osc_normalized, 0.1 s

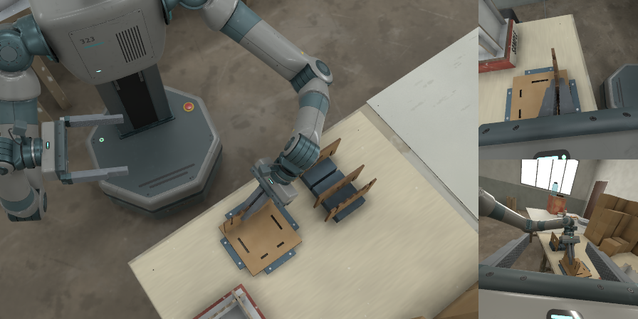R 429 -72 342, 23 96 -15, 97 -22 8, 128. L 623 153 78, 13 -64 -75, -98 -20 0, 6. Base. Camera 952 -2 1298, -36 16 -92, 40 92 0

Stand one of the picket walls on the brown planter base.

[0.000, 0.000, 0.000, 0.000, 0.000, 0.000, -1.00, -0.002, 0.000, -0.021, 0.000, 0.000, 0.000, 1.00, 0.000, 0.000, 0.000]
